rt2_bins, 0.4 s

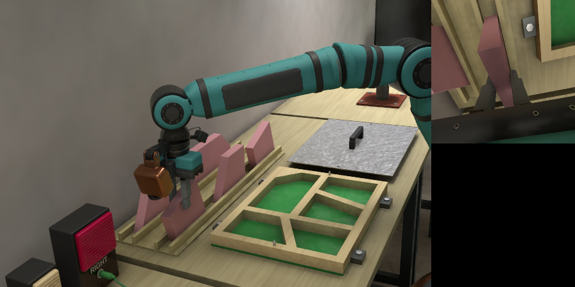R 760 441 85, 0 0 -100, -99 10 0, 23. Base. Camera 220 1420 646, 38 -85 -36, -92 -39 -6

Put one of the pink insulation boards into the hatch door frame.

0 122 123 171 130 132 121 212 128 128 128
